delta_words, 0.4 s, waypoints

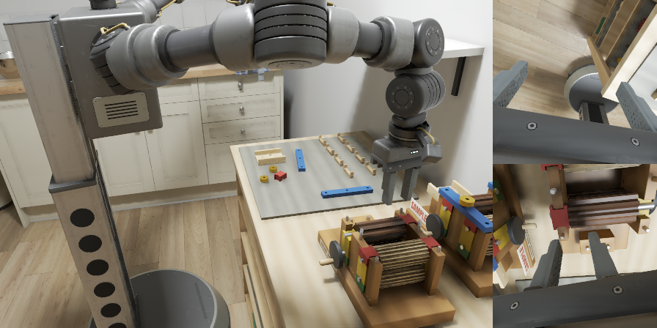R 278 404 616, -1 100 0, -95 -1 -30, 34. L 19 355 1443, 0 100 0, 32 0 -95, 110. Base. Camera 575, -2 46 89, 100 5 0

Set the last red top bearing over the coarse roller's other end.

R left 82 down 18 away 79 ccw 32 L right 0 tipaway 0 B500500500
